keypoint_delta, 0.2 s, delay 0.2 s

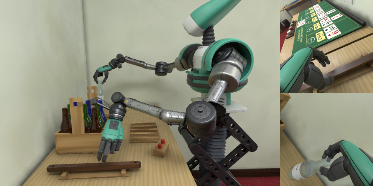R -283 199 1279, -30 94 16, -92 -23 -32, 20, tips 16 29 124, 24 64 125, 5 64 125, -10 41 57, -22 41 52. L -144 377 631, -27 96 -2, -7 0 100, 34, tips 15 -23 124, 24 -71 125, 6 -71 125, -10 -40 66, -22 -39 59. Base. Camera 1238, 0 21 98, 100 1 0

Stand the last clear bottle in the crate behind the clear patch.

R548462417486496494514503502t500524491i498488496m501488495r499501499l500500499 L500500500500500504501500495t500500500i500500500m500500500r500500500l500500500 B500500500
